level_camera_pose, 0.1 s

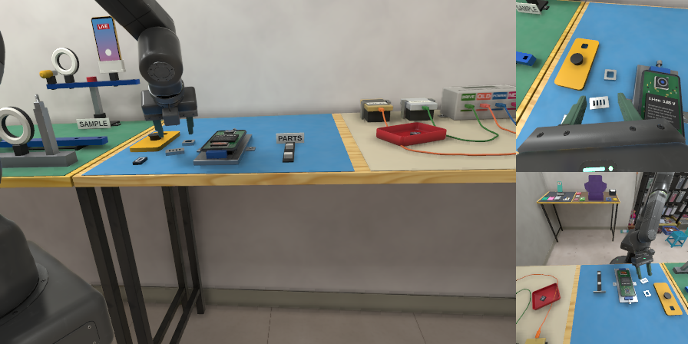R -207 178 801, -13 74 66, 98 0 20, 58. Camera 1100, -2 35 94, 100 6 0
R448545450487574566598500520058

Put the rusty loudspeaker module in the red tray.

R458540445494574567600500508055
